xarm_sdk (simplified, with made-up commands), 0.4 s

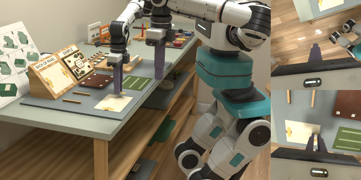R 503 37 41, 0 0 -100, -45 -89 0, 15. L 400 345 206, -1 0 -100, -57 -82 0, 0. Base. Camera 671 1548 626, -15 -92 -36, -99 15 2
right.set_servo_cartesian([502.6, 37.0, 41.3, -179.9, 0.2, -26.9])
right.set_gripper_position(98)
left.set_servo_cartesian([399.9, 344.6, 206.0, 179.8, 0.2, -34.9])
left.set_gripper_position(0)
base.move(0.0, 0.0, 0.0)

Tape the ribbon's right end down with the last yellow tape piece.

right.set_servo_cartesian([502.7, 35.9, 26.0, -179.9, 0.2, -26.9])
right.set_gripper_position(73)
